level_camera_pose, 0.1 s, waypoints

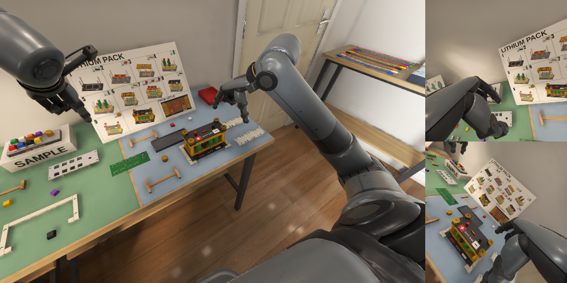R 59 336 454, -1 100 0, -73 -1 68, 71, tips 17 -13 122, 29 105 124, 6 44 75, -13 40 67. L -358 280 371, 3 99 15, 87 5 -50, 27, tips 17 -14 124, 26 -71 125, 6 -44 75, -13 -40 67. Base. Camera 504, 0 73 69, 100 0 0
R515584363499600500427499568071t500500500i500500500m500500500r500500500 L410570343503599515587505450027t500500500i500500500m500500500r500500500 B500500500

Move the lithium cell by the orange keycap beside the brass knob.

R515584363500600500427500569071i500501500r500501500 L396574337500598520596506472016t500492500i500505499r500501501
